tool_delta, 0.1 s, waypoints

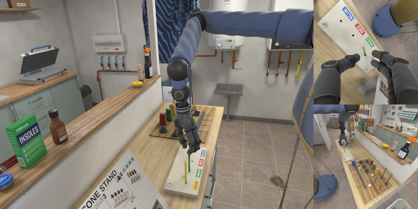R 100 574 831, 9 99 -4, 49 -8 -87, 31, tips 0 -27 176, 15 26 178, -15 26 178. Base. Camera 1600, -3 39 92, 100 7 0

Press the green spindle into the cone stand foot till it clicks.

R501503497500500500499t500500500i500501500m500500500 B500500500
